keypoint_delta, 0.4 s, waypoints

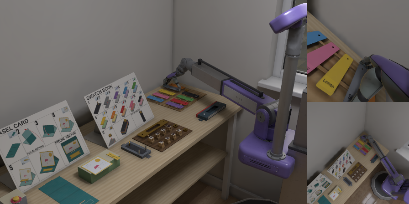R 122 1108 2441, 2 100 -1, -79 2 61, 93, tips 16 -19 118, 21 111 115, 4 112 119, -12 112 117, -28 102 98. Base. Camera 1135, 0 45 90, 100 0 0

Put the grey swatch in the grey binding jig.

R499439458t498504501i500495502m500497501r500496501l500500500 B500500500
